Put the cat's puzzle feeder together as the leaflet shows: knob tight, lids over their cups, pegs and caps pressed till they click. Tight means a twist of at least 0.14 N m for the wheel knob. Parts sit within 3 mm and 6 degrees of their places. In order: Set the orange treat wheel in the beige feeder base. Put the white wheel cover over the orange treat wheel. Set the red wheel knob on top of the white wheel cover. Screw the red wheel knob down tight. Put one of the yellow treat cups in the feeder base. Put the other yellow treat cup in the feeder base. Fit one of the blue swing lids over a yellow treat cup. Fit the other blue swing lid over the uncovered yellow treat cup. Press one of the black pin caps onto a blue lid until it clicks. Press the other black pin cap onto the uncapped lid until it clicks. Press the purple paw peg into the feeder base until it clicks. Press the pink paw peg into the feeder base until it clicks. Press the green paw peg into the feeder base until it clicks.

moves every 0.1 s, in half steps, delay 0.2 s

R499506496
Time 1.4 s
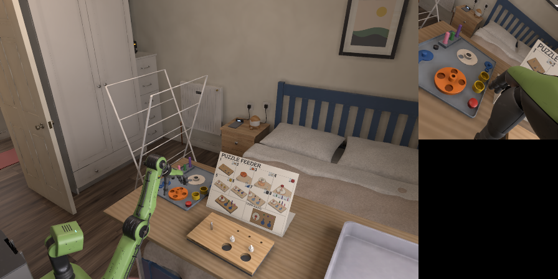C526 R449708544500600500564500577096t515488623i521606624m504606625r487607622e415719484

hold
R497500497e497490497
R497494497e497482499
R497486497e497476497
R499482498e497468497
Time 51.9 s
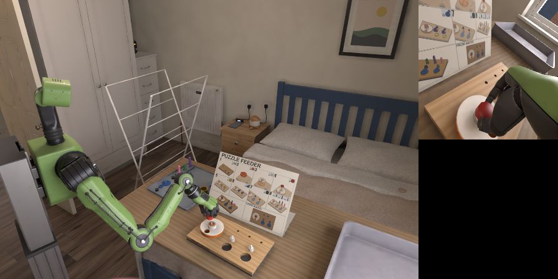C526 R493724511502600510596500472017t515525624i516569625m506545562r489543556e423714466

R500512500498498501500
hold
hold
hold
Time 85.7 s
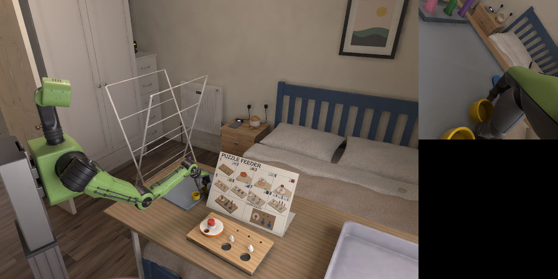C526 R484742588520597490541501591025t515518625i515573626m507543574r490540566e415706520

Rt501512498i501488498m500500497r500500497
Rm500500497
Rm500500497r500500497
hold
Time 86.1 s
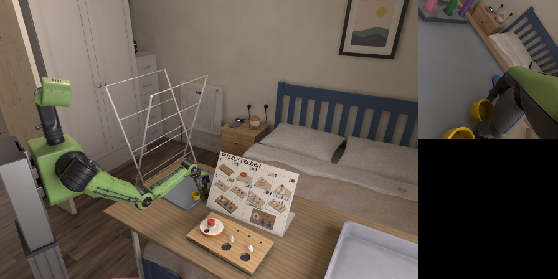C526 R484742588520597490541501591024t515519624i515572625m507544569r490540561e415706520

R500500500m500500497r500501497
R500488500
R502472499m500500497r500501498
R501446491499500498500
R501426478499500496500
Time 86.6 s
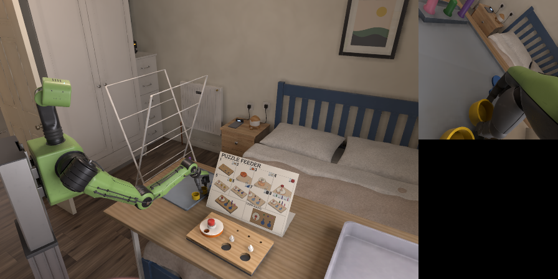C526 R484741588520597490541501591024t515519624i515572626m507544566r490541558e415706520

R500422458498500494500m500501499r500501499
R500430441496504495500
R504450433501518502500
R509470431503530509500
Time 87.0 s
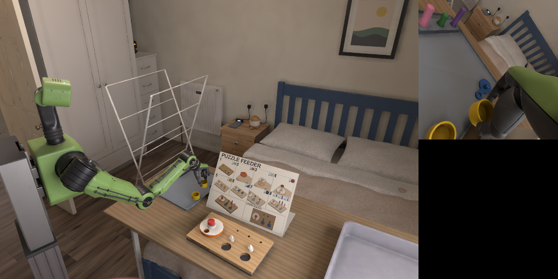C526 R484726583523597490541500591024t515519624i515572626m507544564r490541557e416706519

R510484422503534509500
R510490409502536506500
R510496397501536502500
R512500392500534500500
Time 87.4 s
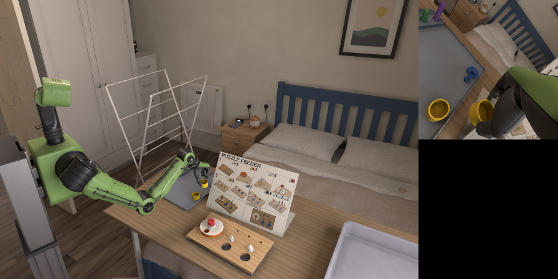C526 R485717568517598488557500582024t515519624i515572626m507545563r490542556e418709512

R516502390497534499500
R519504393495534498500
R523504403496534499500
R524502413498536501500
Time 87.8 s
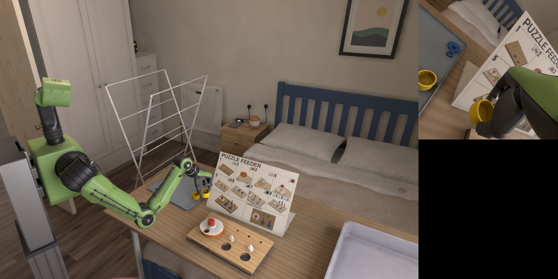C526 R488716544514598484577500564024t515519624i515572626m507545563r490542556e421714496

R524500419500538500500
R526500423500538500500
R526502425500536500500
R529504426500536500500
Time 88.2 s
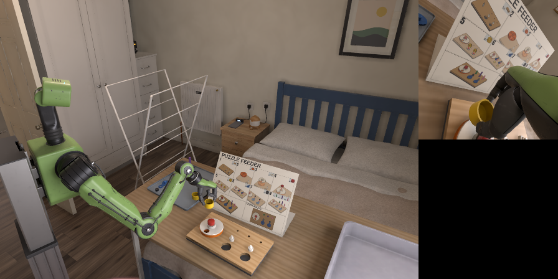C526 R493716525509598480591500541024t515519624i515572626m507545563r490542556e425713481

R531502425498538501500
R530502428500538500500
R528504435502536499500
R525506440502536499500
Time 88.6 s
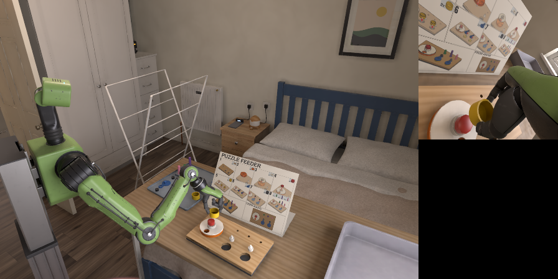C526 R499717508502598479599500513024t515519624i515572626m507545563r490542556e430710470

R522508448504536499500
R519512453506534498500
R521524452502528499500
R523536451496518501500
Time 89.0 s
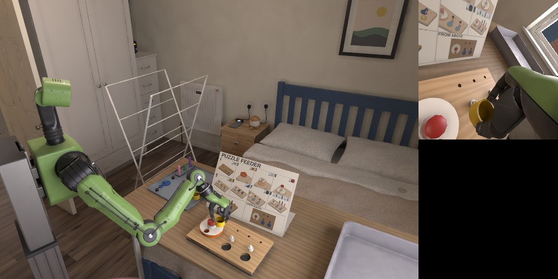C526 R504718495497598481599500485024t515519624i515572626m507545563r490542556e433706463

R521556457492504501500
R516572467492492501500
R509562482
R502542495498494501500
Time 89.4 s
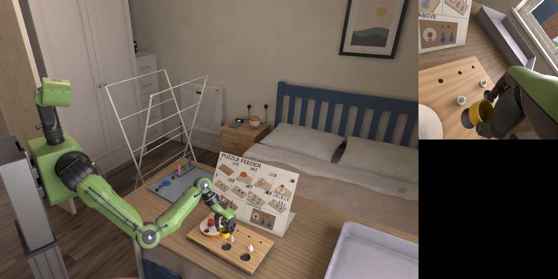C526 R509726485494598481596500471024t515519624i515572626m507545563r490542556e433705458

R499522503
hold
hold
hold
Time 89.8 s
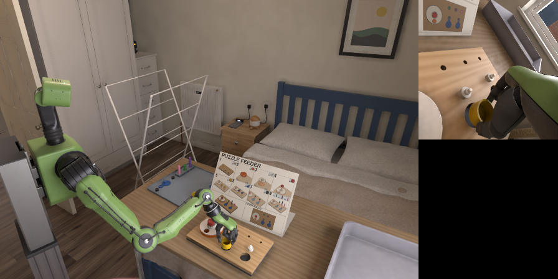C526 R510735482494597478597500476024t515519624i515572626m507545563r490542556e430707456

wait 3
R499502504
hold
hold
R501502502
hold
R501504502502502499500
R501504502504506499500
R501510502
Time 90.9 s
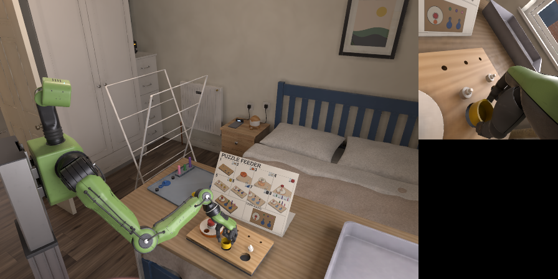C526 R510735482494597478597500476024t515519624i515572626m507545563r490542556e430707456

R499516504
R499516504500498500500
hold
hold
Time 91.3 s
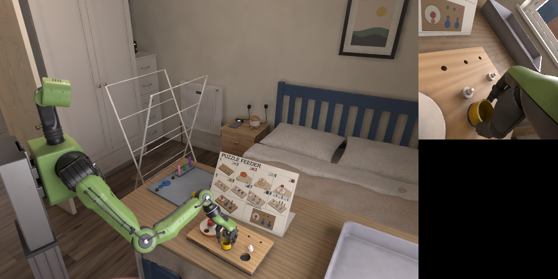C526 R510737483494598480596500474024t515519624i515572626m507545563r490542556e430707456

hold
R501508502
R501514502500498500500
R499516503
R499514503500498500500t500509499i501491498r500501500
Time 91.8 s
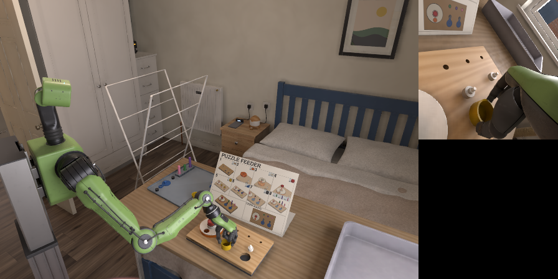C526 R510738483494598480597500475024t515519624i515572626m507545563r490542556e429708456

Rt500503500i500497500
Rt500499500i500501500r500499500
R501504502t500498500i500502500r500499500
Rt500497500i500503500
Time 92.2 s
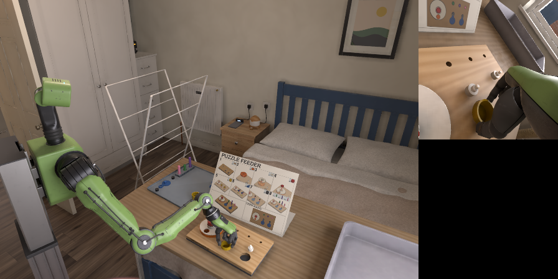C526 R510740483495598480597500476025t515518624i515572626m507545563r490543556e429708456

Rt500496500i500505500
Rt500494500i500510500m500499505r500499504
Rt500497500i500510500m500500506r500499505
Rt500499500i501508500m500500506r500500507
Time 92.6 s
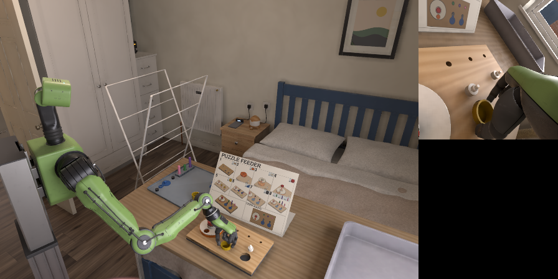C526 R510740483495598480597500476030t515515624i515575626m507545563r490542556e429708456

Rm500500506r500499506
R501502504
R501490504500502500500i500500499m500500503
R500476506500504500500i500498500m500500502r500500501
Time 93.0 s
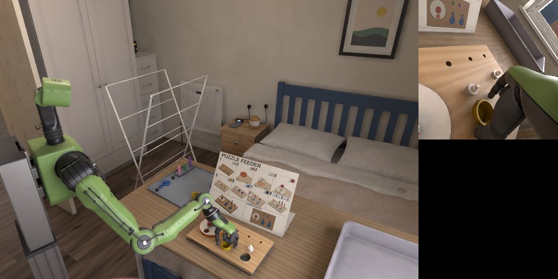C526 R510740483495598480597500476038t515512624i515585626m507544571r490541563e429708456

R493454517504508499500i499497500
R487438534508510497500t500501500
R480444552511504496500t500506500i500494500m500500499r500500499
R474464564512494498500t500502500i500497500m499500500r500500501
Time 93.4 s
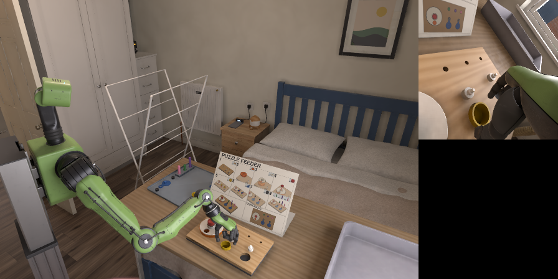C526 R509734484495598481596500473037t515512624i515583625m507544574r490540566e430707457

R475480562506482500500t500499500i500501500
R480490556498470501500i500502500r500500501
R478496559498464501500
R474498569500464500500
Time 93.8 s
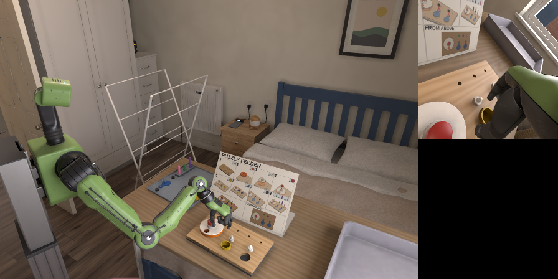C526 R504725496497599488597500477032t515514624i515580625m506544574r490540566e431708463

R467502582503464501500
R464502591504464501500
R464502596506464500500
R464502596507464502500
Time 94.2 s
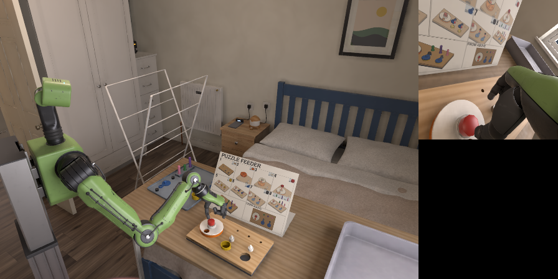C526 R499723511500599487600500504035t515512625i515581625m506544574r490540566e427712470

R464502596507466502500
R463504598505464502500
R460504597505464502500
R462502596504464501500
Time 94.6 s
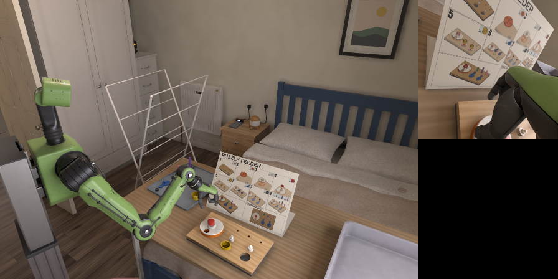C526 R491723531502600492595500531035t515512625i515581625m506544574r490540566e422716483

R463502594503464501500
R465504587500464500500
R471506574497464497500
R475508560496466495500
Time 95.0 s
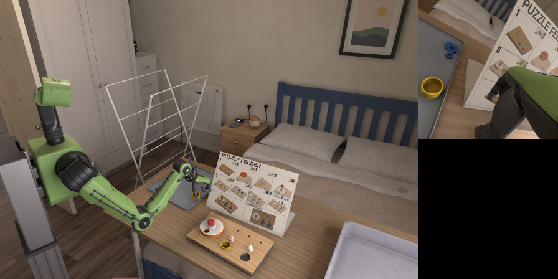C526 R482723552503600495583500556035t515512625i515581625m506544574r490540566e416716498

R477510555497472497500
R477518555499478498500
R479538554503488503500
R479554550507496508500
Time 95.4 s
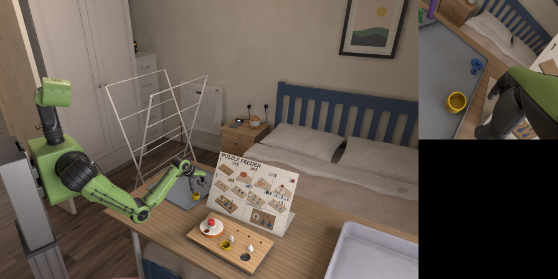C526 R477725566507600493566501575035t515512625i515581625m506544574r490540566e412714508

R486550533
R496536512
R498520501
hold
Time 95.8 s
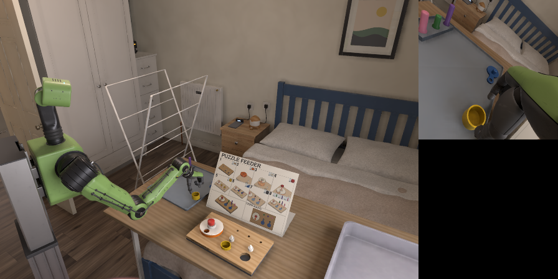C526 R473734576504600496561500579035t515512624i515581625m506544574r490540566e408714512

hold
hold
R502514499500502500500
R504524499
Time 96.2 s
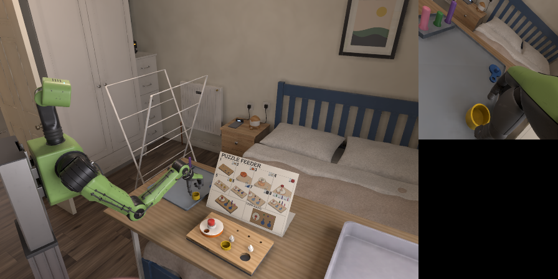C526 R473736576504600497561500579035t515512624i515581625m506544574r490540566e407715512

R501528497
R499526498
R500518500
hold
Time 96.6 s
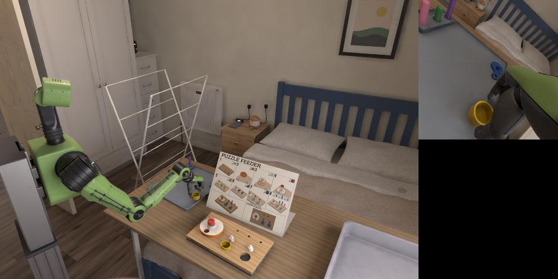C526 R473740576504600497562500578035t515512624i515581625m506544574r490540566e406716511

R502502499
Rt500505500i500496500
Rt500507500i500493500
Rt500505500i500495500m501500499r500500499
Rm501500500
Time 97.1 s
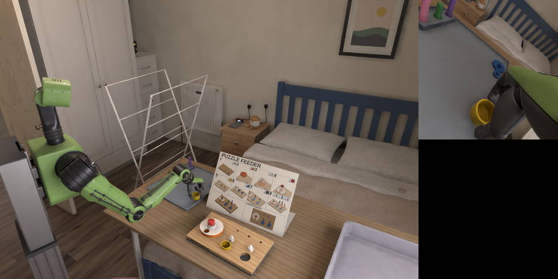C526 R473742576504600497562500578034t515513625i515580625m506544574r490540566e406716511

Rt500504500i500495500
hold
Rt500501500i500499500r500500501
Rt501505499i501495499m500500499r500501500
Rt501509498i501491498m500500497r500500497
Rt500512498i501489498
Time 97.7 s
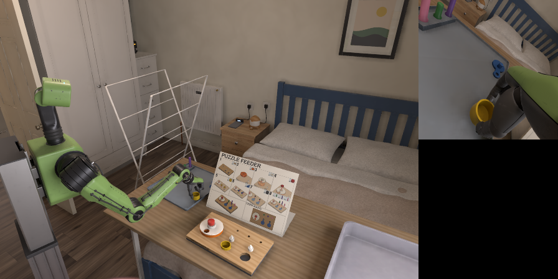C526 R473742576504600497562500578026t515518625i515575626m507544574r490540566e406716511

Rt500511498m500500497r500500497
Rt500512498i501488498m500500497r500500497
Rm500500497
Rm500500497r500500497
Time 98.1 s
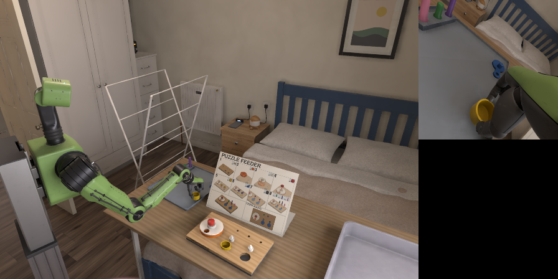C526 R473742576504600497562500578024t515520624i515574625m507544571r490540563e406716511

hold
R500500500m500500497r500501497
R500490500
R501474497m500500497r500501498
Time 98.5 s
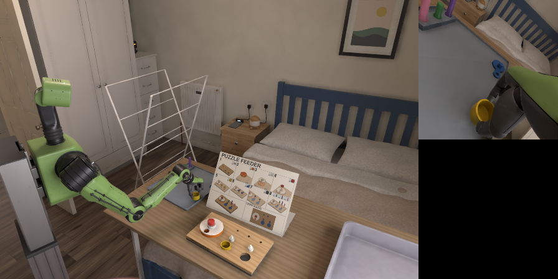C526 R473742576504600497562500578024t515520624i515573625m507544567r490540559e406716511

R508450487497500497500
R515434469494500494500
R526438446492500490500m500501499r500501499
R533454431490504489500
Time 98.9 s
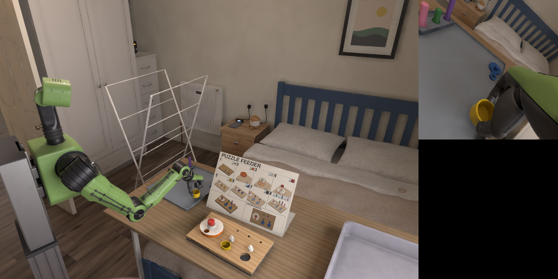C526 R474735574505600496562500579024t515520624i515573625m507544564r490542557e407715511

R531474438496516495500
R526488453504528505500
R525494457507534508500
R527494456507536508500
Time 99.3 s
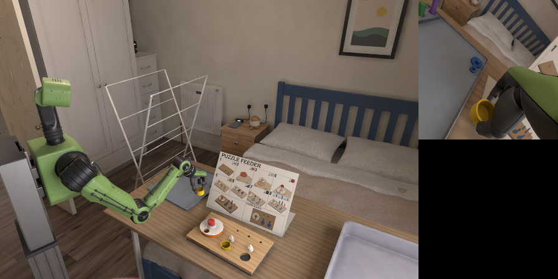C526 R480724562511599491566499575024t515520624i515573625m507545563r490543556e413715506

R528498448506536506500
R532498440505536502500
R535500430503536501500
R539500425500536500500
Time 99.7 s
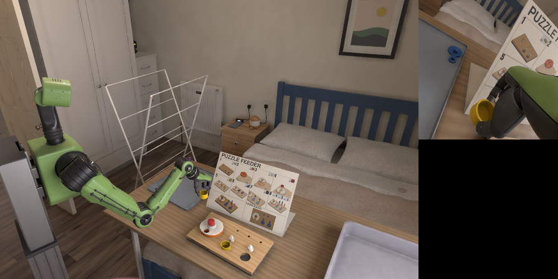C526 R485723552503600495584500555024t515520624i515573625m507545563r490543556e418714499

R541500419500536500500
R543502417497536499500
R542502415497536499500
R542502415497536499500
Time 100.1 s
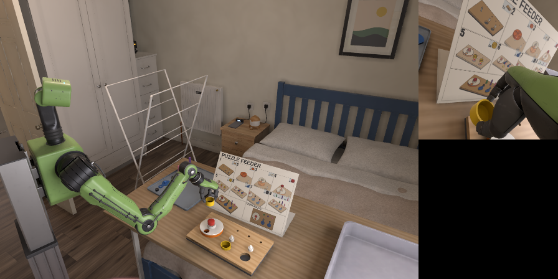C526 R494722536501600496595500530024t515520624i515573625m507545563r490543556e424714487

R544502414497536499500
R544502414496536499500
R542500415496536501500
R543500417498536501500
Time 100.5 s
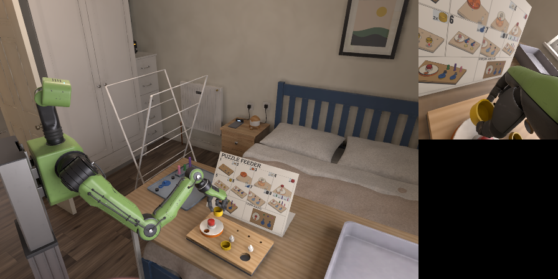C526 R503723517500600494600500502024t515520624i515573625m507545563r490543556e430710476

R543502417497536499500
R542502415497536499500
R539500418499536498500
R535502426501536497500
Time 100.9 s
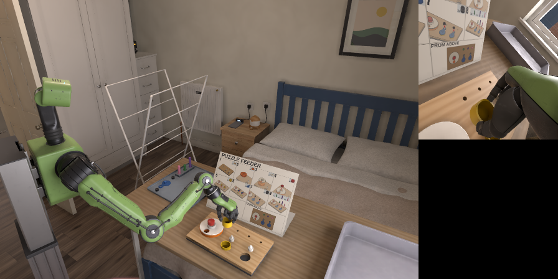C526 R513723499498600493597500474024t515520624i515573625m507545563r490543556e435704467

R527504439505536496500
R521506450507534495500
R519510451505530496500
R522518448501522497500
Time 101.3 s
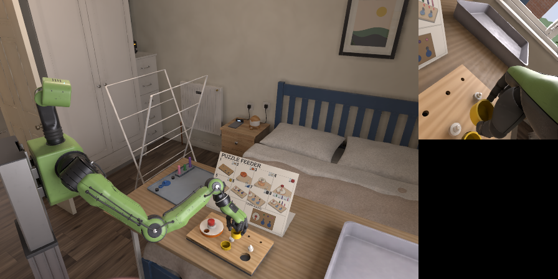C526 R521723483497600496586500449024t515520624i515573625m507545563r490543556e439699462

R526536446496510501500
R526552453495498504500
R518550472
R507536491497496499500
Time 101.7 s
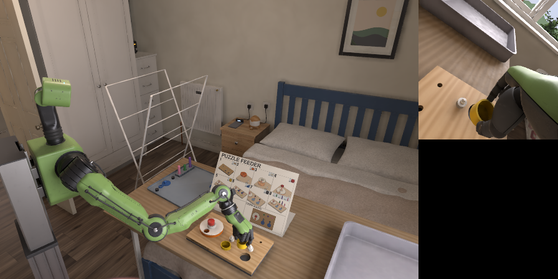C526 R526727472497600498576500435024t515520624i515573625m507545563r490543556e441696460

R500518500
R498506501
hold
R501502502500500500500
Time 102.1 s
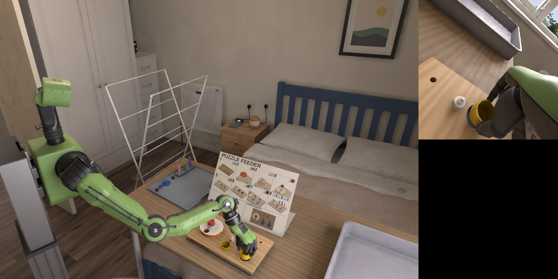C526 R529735468497600496578500438024t515520624i515573625m507545563r490543556e441696460

hold
hold
R501504502500502500500
R501506504503504501500
R501508504503504501500
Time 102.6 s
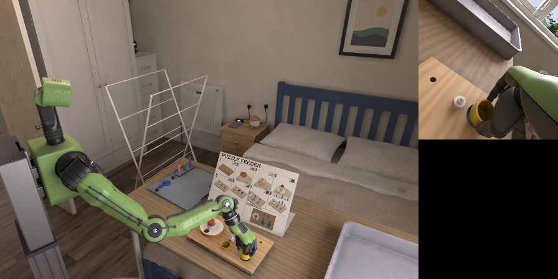C526 R529735468497600496578500438024t515520624i515573625m507545563r490543556e441696459

R501510504503504501500
R503512501
R503512501500498500500
R501510502
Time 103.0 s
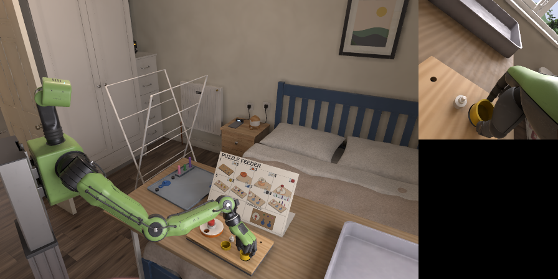C526 R529736468496600498576502435024t515520624i515573625m507545563r490543556e441696460

hold
hold
hold
R501506502
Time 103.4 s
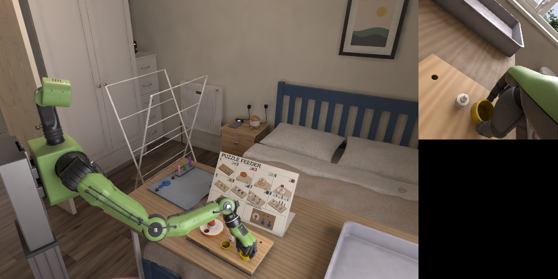C526 R529738468496600498577502436024t515520624i515573625m507545563r490543556e441696461

R501510502
R501512502
R501512502500498500500t499509499i501491499
Rt500503500i501497500
Rt500499500i500501500
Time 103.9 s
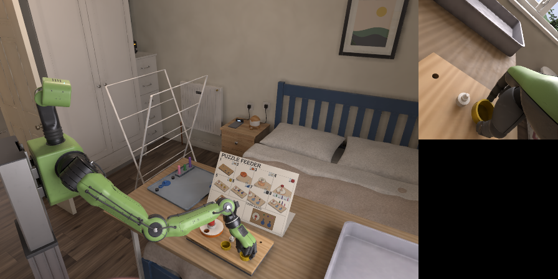C526 R529739468496600498577502436024t515520624i515573625m507545563r490543556e441697461

Rt501498500i500502500
Rt501497500i500503500
Rt500496500i500504500
Rt500495500i500505500m500499505r500498504
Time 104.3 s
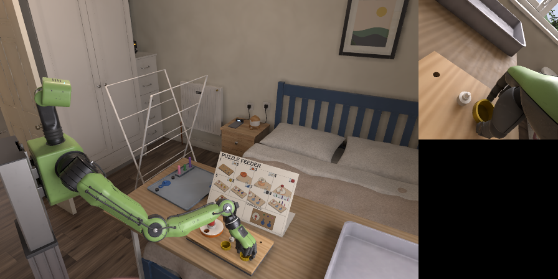C526 R529740468496600498577502437027t515518624i515576625m507545563r490543556e441697461

Rm500498507r500499505
Rm500498507r500499505
Rm500500506r500499506
R503500501r500499505
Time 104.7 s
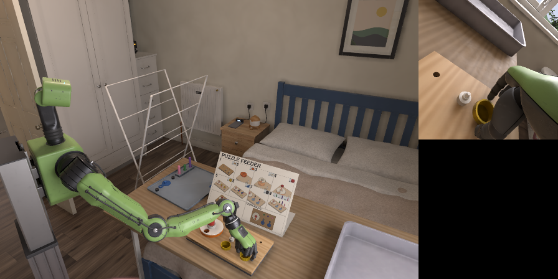C526 R529740468496600498577502437034t515513625i515581625m507543567r490541559e441697461

R503492501500502500500m499501503
R500482500
R501466502500504500500m500500501r500500501
R501456502500506500500
